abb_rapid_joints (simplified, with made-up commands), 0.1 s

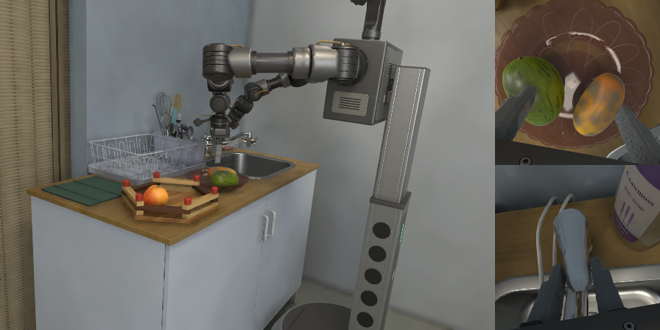R joints 86 15 -121 55 -33 -9 -50, 784 -202 970, 58 6 -81, 11 -99 0, 28. L joints 86 33 -104 99 -71 -7 17, 518 234 970, 4 -4 -100, 66 -75 6, 89. Torso joints 865. Base. Camera -288 1507 1311, 45 -86 -24, -87 -48 9
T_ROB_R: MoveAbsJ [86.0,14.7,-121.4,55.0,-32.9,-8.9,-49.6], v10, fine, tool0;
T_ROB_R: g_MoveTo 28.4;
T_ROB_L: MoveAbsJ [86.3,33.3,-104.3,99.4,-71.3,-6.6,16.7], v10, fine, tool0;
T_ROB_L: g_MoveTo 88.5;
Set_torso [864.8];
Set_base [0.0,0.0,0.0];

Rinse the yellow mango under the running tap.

T_ROB_R: MoveAbsJ [87.0,15.0,-121.2,56.3,-33.7,-9.1,-49.2], v60, fine, tool0;
T_ROB_R: g_MoveTo 0.0;
T_ROB_L: MoveAbsJ [88.6,24.4,-108.2,94.9,-70.7,-3.2,13.5], v400, fine, tool0;
Set_torso [855.7];
Set_base [-0.1,0.0,0.0];
